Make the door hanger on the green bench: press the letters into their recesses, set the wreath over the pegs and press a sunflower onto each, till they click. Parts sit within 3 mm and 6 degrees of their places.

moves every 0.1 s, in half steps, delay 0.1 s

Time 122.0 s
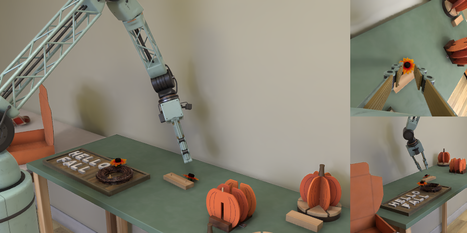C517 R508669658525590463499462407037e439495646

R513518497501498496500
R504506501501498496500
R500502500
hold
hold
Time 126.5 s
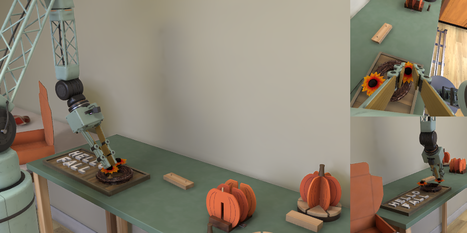C517 R425663646546584470445500417024e382474660

R498504499
R498504499
R500506500
R500506500
R500510500
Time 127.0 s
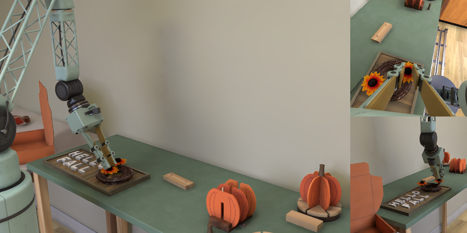C517 R425664646545584470445500417024e383475661

R500510500
hold
R500502500
hold
hold
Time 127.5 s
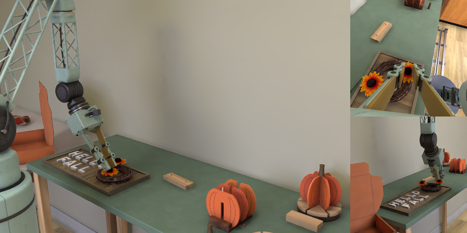C517 R425665646546584471445500416024e383476662

R500506500
R500510500
R500512500
R500512500
R500516500
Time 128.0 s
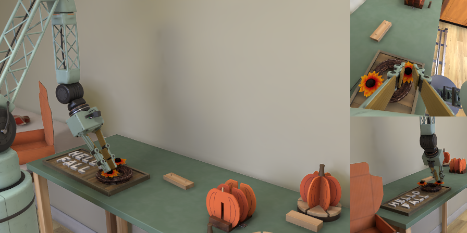C517 R425667645546584470445500417024e384478664

R499522502
R500524500
hold
hold
R502514501
R502506501503500503510
